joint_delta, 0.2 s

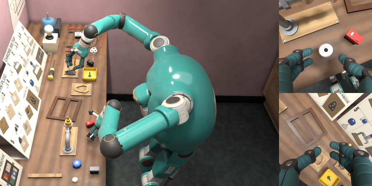R joints 77 74 -45 116 -104 87 -82, 514 -241 240, 43 4 -90, 70 -64 30, 17, tips 0 -17 145, 12 17 147, -12 16 146. L joints 85 55 -85 134 -131 73 -10, 391 78 69, 39 -18 -90, -42 -91 0, 54, tips 0 36 145, 12 -35 147, -12 -35 146. Torso joints 466. Base. Camera 362 1263 1381, -11 -74 -66, -99 8 8

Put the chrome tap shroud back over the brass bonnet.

R498499498499499499500501t500500500i500500500m500500500 L496496494500491502510501t500501500i500500500m500501500 T501 B500500500
